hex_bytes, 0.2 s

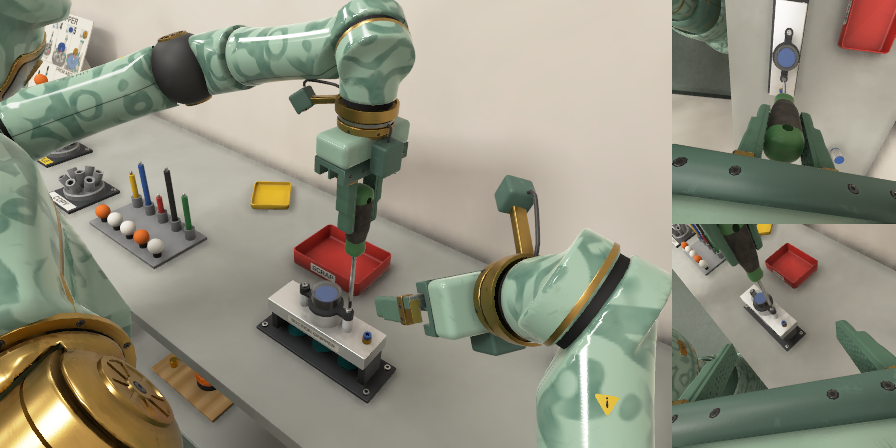R 123 344 371, -24 66 71, 95 0 31, 110. L 43 334 501, 0 100 0, 70 0 71, 32. Base. Camera 614, 3 57 82, 100 -5 0

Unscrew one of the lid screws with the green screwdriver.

80080080080080080000080B8027E98087FAC0EFF7800800800
